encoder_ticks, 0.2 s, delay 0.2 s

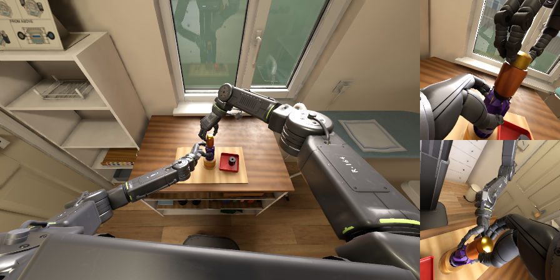R joints 79 4 -92 47 121 -78 -91, 537 41 266, 0 0 -100, -59 81 0, 35, tips 12 15 104, 20 63 105, 5 63 105, -8 34 55, -18 32 50. L joints 24 33 -62 95 -27 -33 145, 537 47 162, 41 -77 -50, -88 -47 0, 40, tips 13 -11 104, 20 -63 105, 6 -63 105, -9 -36 47, -18 -35 42. Torso joints 882. Base. Head 5 52. Camera 130 7 765, 61 5 -79, 8 -100 0
2942,2098,997,2578,3429,1166,1015,35,12,15,104,20,63,105,5,63,105,-8,34,55,-18,32,50,2318,2424,1338,3127,1739,1673,3692,40,13,-11,104,20,-63,105,6,-63,105,-9,-36,47,-18,-35,42,882,0,0,2048,2100,2639

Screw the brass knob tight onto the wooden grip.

2939,2100,997,2581,3429,1170,1021,24,12,21,104,20,58,105,5,56,105,-8,34,55,-18,32,49,2318,2424,1338,3126,1738,1674,3693,26,16,-43,96,18,-46,101,6,-48,100,-9,-36,46,-18,-35,42,882,0,0,2048,2100,2639
